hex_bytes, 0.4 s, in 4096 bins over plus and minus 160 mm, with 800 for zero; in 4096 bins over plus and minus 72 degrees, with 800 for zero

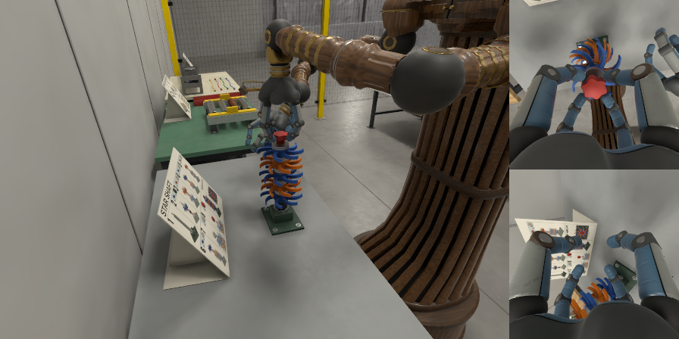R -16 469 1043, -65 71 -28, 74 50 -45, 69, tips 0 -44 179, 45 0 179, 0 45 178, -45 0 178. L 64 326 832, 0 100 0, -72 -1 70, 53, tips 0 37 177, 36 0 178, 0 -36 178, -36 0 177. Base. Camera 669, -3 48 88, 100 6 0

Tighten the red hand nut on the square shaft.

800800800800800800A508008008008008008008008008008008008007F97FF7FD804804365AF68007FD812800800800800800800800800800800800800
